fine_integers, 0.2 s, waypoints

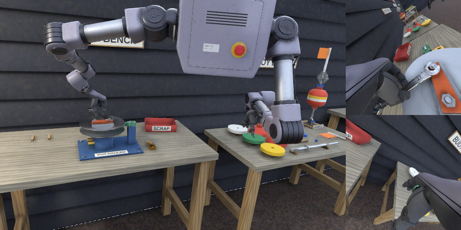R 330 -290 143, 0 0 -100, 100 0 0, 96, tips 15 -12 123, 26 105 124, 5 106 125, -16 106 122, -40 102 103. L 357 514 166, 3 -3 -100, -70 72 -4, 12, tips 15 -30 124, 21 -58 125, 5 -58 125, -12 -43 55, -28 -40 51. Base. Camera -859 164 580, 95 -3 -31, -1 -100 8
33015,-28998,14283,-22210,-22214,7,9600,1501,-1206,12306,2592,10543,12444,500,10633,12532,-1610,10619,12174,-3972,10202,10318,35743,51416,16641,-11790,28957,-537,1248,1455,-3050,12417,2140,-5802,12542,500,-5795,12476,-1183,-4331,5525,-2773,-4008,5109,0,0,0

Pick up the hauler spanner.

33014,-28978,14304,-22211,-22213,10,9600,1499,-1202,12307,2592,10539,12445,500,10631,12533,-1610,10615,12175,-3972,10200,10320,36325,52542,16793,-11755,28897,-446,0,1662,-5012,11789,2045,-4559,12061,500,-4945,12081,-1172,-4335,5517,-2751,-4016,5102,5,2,1
